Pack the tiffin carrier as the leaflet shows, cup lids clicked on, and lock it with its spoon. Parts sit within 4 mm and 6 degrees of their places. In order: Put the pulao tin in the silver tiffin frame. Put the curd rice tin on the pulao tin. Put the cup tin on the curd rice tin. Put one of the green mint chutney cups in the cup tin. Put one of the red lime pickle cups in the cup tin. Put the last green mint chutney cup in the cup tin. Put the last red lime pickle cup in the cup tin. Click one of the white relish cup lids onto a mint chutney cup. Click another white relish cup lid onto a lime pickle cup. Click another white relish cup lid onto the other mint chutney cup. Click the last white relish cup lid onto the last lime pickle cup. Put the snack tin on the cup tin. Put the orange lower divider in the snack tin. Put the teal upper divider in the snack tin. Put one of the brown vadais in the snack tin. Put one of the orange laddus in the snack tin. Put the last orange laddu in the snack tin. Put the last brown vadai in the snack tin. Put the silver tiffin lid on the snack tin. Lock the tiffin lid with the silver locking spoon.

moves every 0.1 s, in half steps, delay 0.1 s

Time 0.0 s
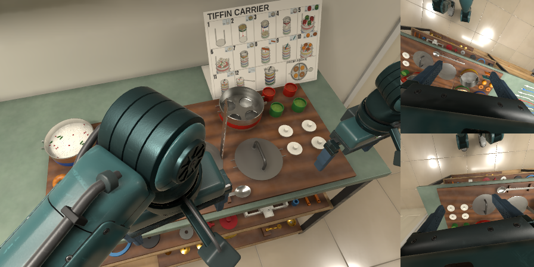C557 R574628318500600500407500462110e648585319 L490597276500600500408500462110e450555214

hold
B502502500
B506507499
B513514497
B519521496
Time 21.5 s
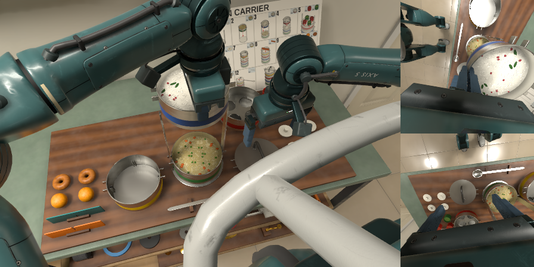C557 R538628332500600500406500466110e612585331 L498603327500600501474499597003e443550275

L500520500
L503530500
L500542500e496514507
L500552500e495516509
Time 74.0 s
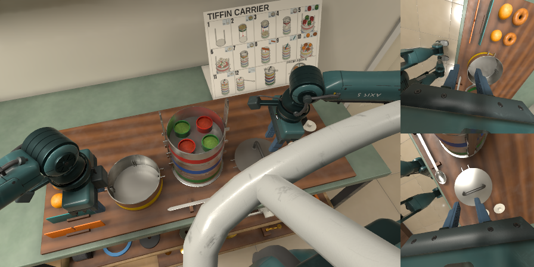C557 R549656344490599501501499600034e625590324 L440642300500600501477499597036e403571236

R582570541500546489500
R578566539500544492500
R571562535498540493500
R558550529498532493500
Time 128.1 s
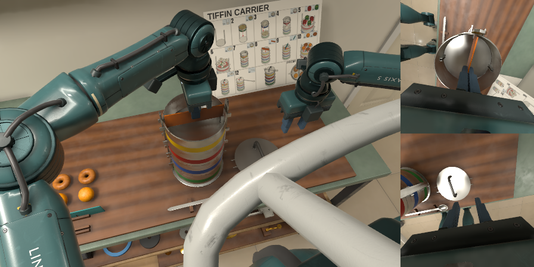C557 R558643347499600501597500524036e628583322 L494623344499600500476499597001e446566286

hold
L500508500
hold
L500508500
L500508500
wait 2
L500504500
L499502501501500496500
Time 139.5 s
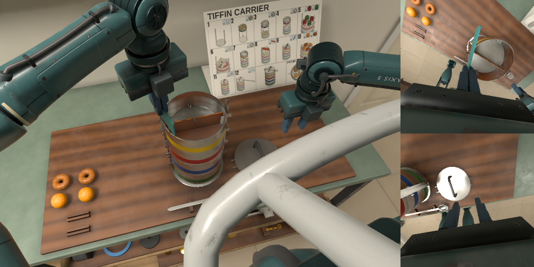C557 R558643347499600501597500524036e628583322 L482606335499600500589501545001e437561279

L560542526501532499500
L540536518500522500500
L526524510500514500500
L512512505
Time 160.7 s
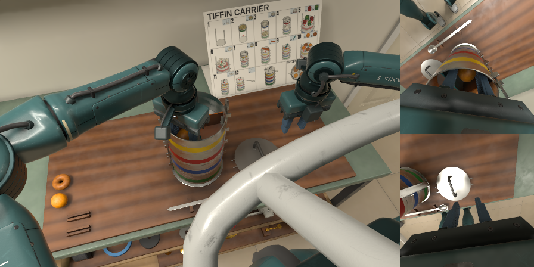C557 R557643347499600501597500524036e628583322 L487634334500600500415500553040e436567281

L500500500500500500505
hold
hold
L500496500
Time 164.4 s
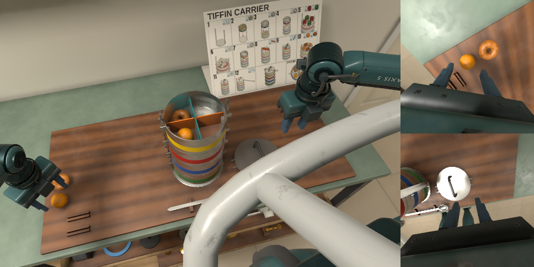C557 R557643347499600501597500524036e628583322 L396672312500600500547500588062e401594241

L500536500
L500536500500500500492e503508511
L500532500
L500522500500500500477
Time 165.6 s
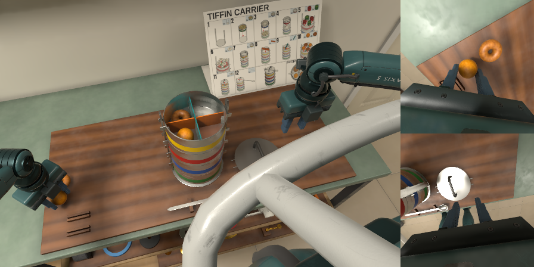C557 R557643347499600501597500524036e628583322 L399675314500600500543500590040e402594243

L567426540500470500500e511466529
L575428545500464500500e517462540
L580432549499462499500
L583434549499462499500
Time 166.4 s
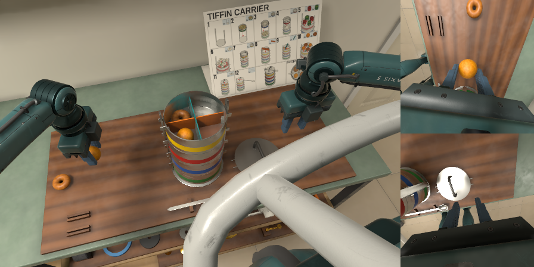C557 R557643347499600501597500524036e628583322 L433645335500600500490500600040e412580263

L583434549500462500500e553466557
L581434551500462500500e559468554
L583434552500462500500e566468553
L584436550500462500500e571470550
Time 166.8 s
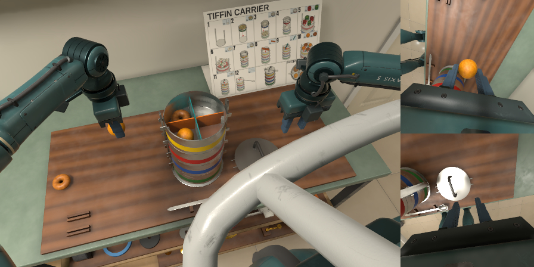C557 R557643347499600501597500524036e628583322 L451630346500600500463500593040e425573275

L585436546501462499500e576470548
L589440542501460499500
L597450530500460500500
L607462520500462500500
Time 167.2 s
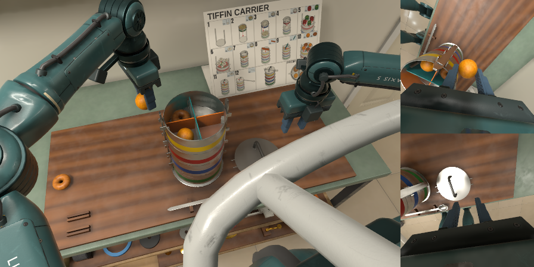C557 R557643347499600501597500524036e628583322 L470618354500600500437500578040e442568285

L608478510500464500500
L601494503500466500500e564490519
L586508501500470500500e556494513
L571514500500476500500
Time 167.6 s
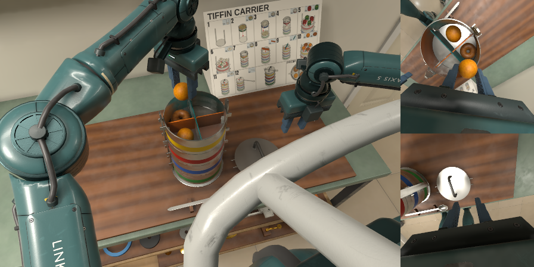C557 R557643347499600501597500524036e628583322 L492616356500600500420500560040e457566290

L550516499501484499500
L532512497501490499500
L515506498
hold
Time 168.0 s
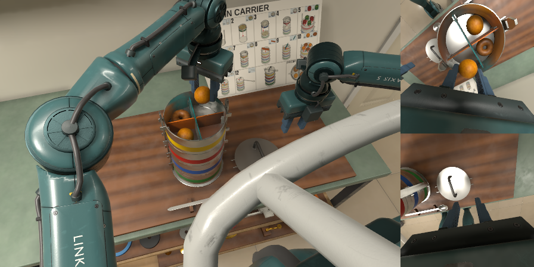C557 R557643347499600501597500524036e628583322 L500618355500600500415500552040e461567291

L500500500500500500500
L500500500
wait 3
L500512500
L501524501
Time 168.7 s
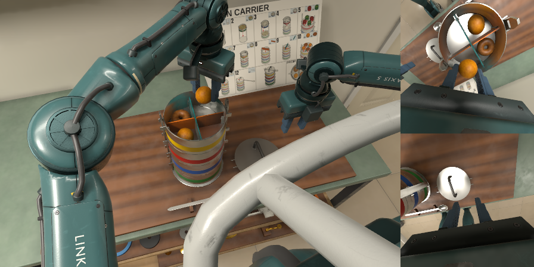C557 R557643347499600501597500524036e628583322 L500618355500600500415500552040e461567291

L501534501
L500536500
L499534499
L500530500
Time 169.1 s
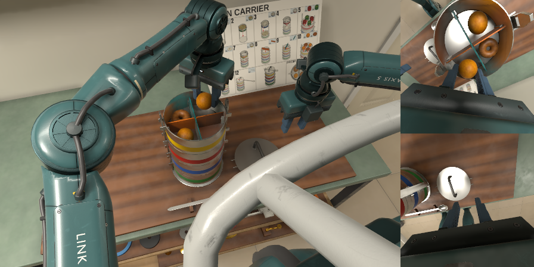C557 R557643347499600501597500524036e628583322 L500626355500600500415500553040e460571292

L500530500e497510503
L500530500e499506501
L500524500
L500518500
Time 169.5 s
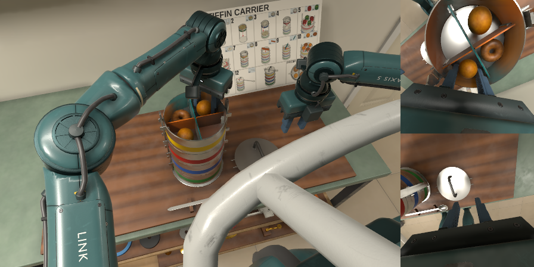C557 R557643347499600501597500524036e628583322 L500632356500600500415500552040e459573293

L500510500
hold
hold
L500500500500500500505
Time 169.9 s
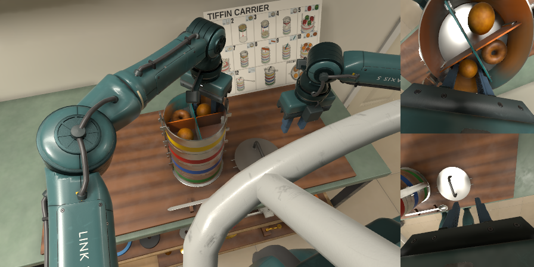C557 R557643347499600501597500524036e628583322 L500634356500600500415500552040e459573293

hold
hold
hold
L500496500
L500478500
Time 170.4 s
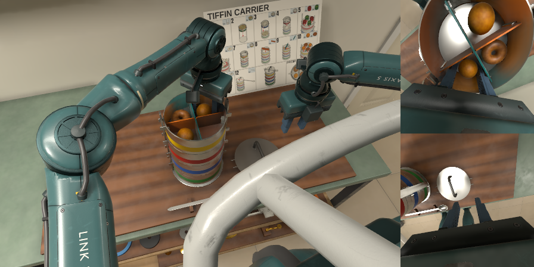C557 R557643347499600501597500524036e628583322 L500634356500600500415500552045e459573293

L500458500
L500444500
L493438499500502500500
L466438496500506500500
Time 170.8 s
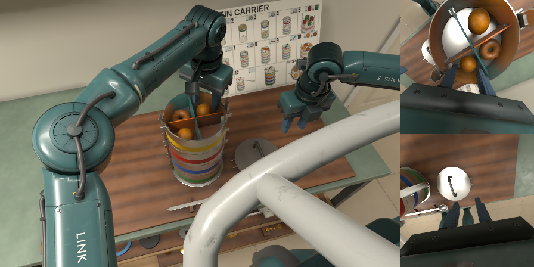C557 R557643347499600501597500524036e628583322 L500624356500600500415500553045e460569291

L435438491500512500500e461466477
L407450485500518500500e439468468
L392464482500520500527
L384480478499520501500
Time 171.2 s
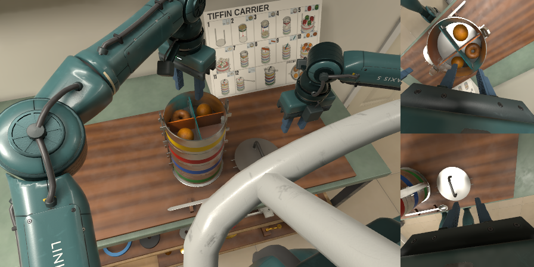C557 R557643347499600501597500524036e628583322 L485613353500600501421500561046e448563285

L382494478499522501500
L387516478500522500500e426510462
L393540477500522500500e430518460
L400560476499522501500e435528462
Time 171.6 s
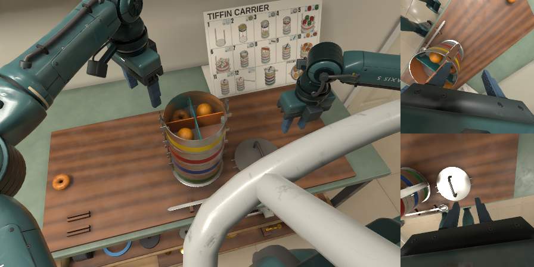C557 R557643347499600501597500524036e628583322 L460613348500600501432500573072e431565277

L407574474499520501500e439536466
L413578474500520500500e445536465
L415580474500520500500
L417582475500520500500
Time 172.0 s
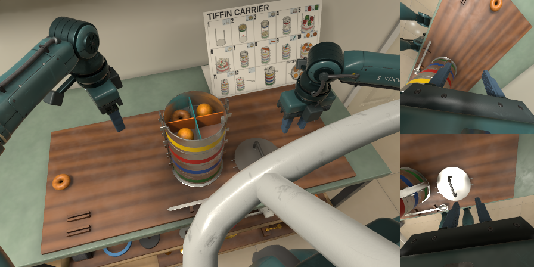C557 R557643347499600501597500524036e628583322 L440629343500600500444500583072e419574269

L416584476500520500500
L417582478500518500500
L417584475500518500500e472540471
L417584475500520500500e478538477
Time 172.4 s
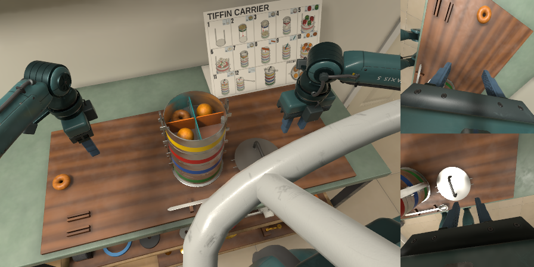C557 R557643347499600501597500524036e628583322 L422647337500600500457500590072e412583263

L418582476500520500500e482540481
L420580478501518501500e485542484
L423576478501518501500e490540491
L433566481500516500500e497532494
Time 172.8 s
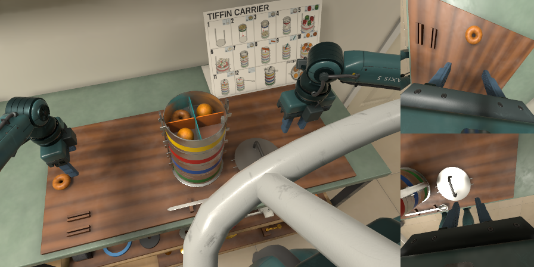C557 R557643347499600501597500524036e628583322 L404665332500600500470500595072e409592259

L446554485500512500500
L463538490501508501500
L474524493501506501500
L487512496
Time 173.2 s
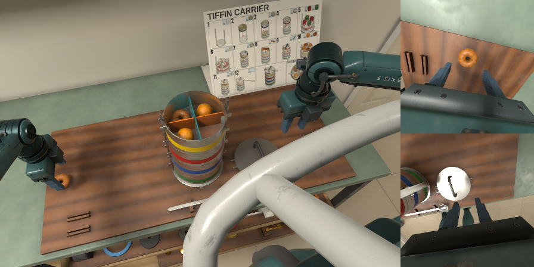C557 R557643347499600501597500524036e628583322 L394675329500600500478500598072e408597259

hold
hold
hold
hold
L500516500
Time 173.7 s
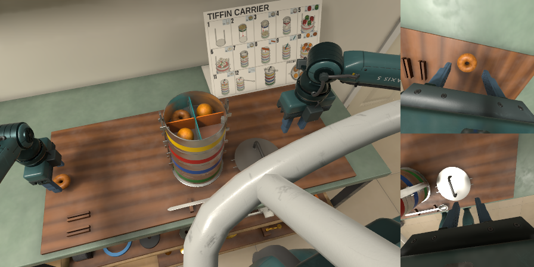C557 R557643347499600501597500524036e628583322 L393676329500600500479500598072e408597259

L501532499500500500492
L501538499
L500530500500500500478
L500516500
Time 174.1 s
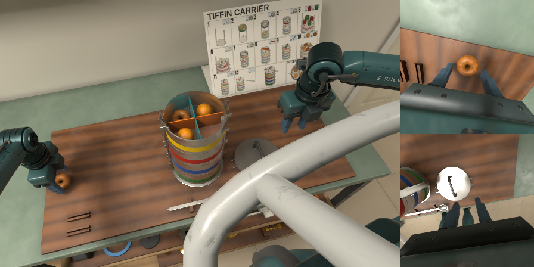C557 R557643347499600501597500524036e628583322 L393682328500600500479500598059e409601260

hold
L500502500
L500498500
L504484498499502501500
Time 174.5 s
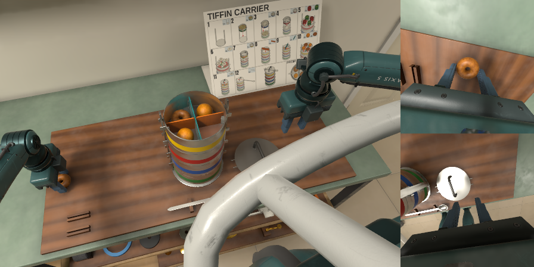C557 R557643347499600501597500524036e628583322 L393683328500600500479500598050e410601260

L513462498
L535440497500506500500
Re500498500 L558426496501512499500e486452479
L573424494500516500500
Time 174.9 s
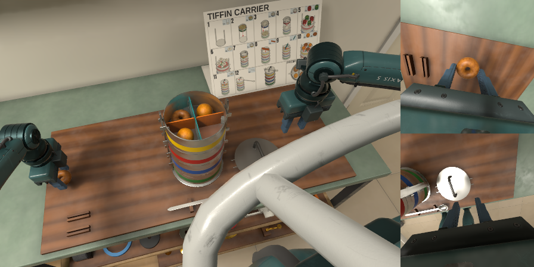C557 R557643347499600501597500524036e628583322 L400672328500600500484500599050e407594256

L586424492499518499500
L592428492499518499500
L595428492499518499500
L595430492499520499500e507460504
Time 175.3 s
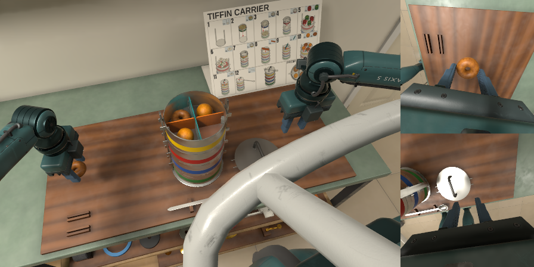C557 R557643347499600501597500524036e628583322 L419656326499600500497500600050e406586254

L596430493500520500500e512458511
L595432492500518500500e513464512
L595432492499520499500e518466519
L596430493499520499500e524464525
